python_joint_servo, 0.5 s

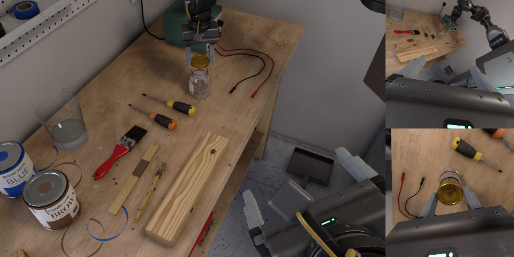R joints 87 81 -96 101 -81 -2 -150, 387 -572 142, 0 0 -100, 99 -16 0, 60. L joints 88 42 -63 102 -59 43 -85, 486 93 450, -24 -87 -44, -92 5 39, 110. Torso joints 869. Camera 662 265 788, -19 -64 -74, -95 30 -2
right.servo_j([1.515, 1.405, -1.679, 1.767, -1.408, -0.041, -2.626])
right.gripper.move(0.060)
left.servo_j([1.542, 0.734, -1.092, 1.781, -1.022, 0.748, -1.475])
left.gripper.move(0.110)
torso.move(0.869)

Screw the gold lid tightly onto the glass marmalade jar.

right.servo_j([1.449, 1.385, -1.702, 1.745, -1.322, -0.066, -2.632])
right.gripper.move(0.050)
